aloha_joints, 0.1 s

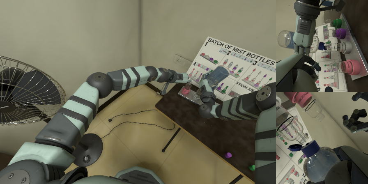R joints 108 12 1 93 -40 80 -123, 663 -273 164, 75 -66 -1, 65 73 22, 43, tips 13 11 104, 18 67 105, 3 67 105, -11 70 102. L joints 86 5 77 59 15 -2 -126, 660 -122 121, 59 -17 -79, -6 97 -25, 26, tips 13 -13 91, 13 -66 91, 6 -36 62, -8 -33 56. Torso joints 660. Base. Head 13 52. Camera 129 16 650, 60 14 -79, 22 -97 0
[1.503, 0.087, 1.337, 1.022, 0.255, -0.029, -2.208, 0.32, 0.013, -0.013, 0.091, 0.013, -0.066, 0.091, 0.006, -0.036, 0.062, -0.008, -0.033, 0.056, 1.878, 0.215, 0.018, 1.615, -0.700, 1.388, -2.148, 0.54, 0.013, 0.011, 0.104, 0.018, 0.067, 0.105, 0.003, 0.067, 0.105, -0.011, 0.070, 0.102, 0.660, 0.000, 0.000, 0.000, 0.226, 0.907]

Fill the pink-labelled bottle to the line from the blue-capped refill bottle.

[1.503, 0.088, 1.337, 1.023, 0.255, -0.028, -2.208, 0.32, 0.013, -0.013, 0.091, 0.013, -0.066, 0.091, 0.005, -0.036, 0.062, -0.008, -0.034, 0.055, 1.879, 0.216, 0.019, 1.617, -0.700, 1.387, -2.149, 0.35, 0.016, 0.048, 0.094, 0.017, 0.046, 0.101, 0.004, 0.055, 0.102, -0.010, 0.064, 0.101, 0.661, 0.000, 0.000, 0.000, 0.226, 0.907]
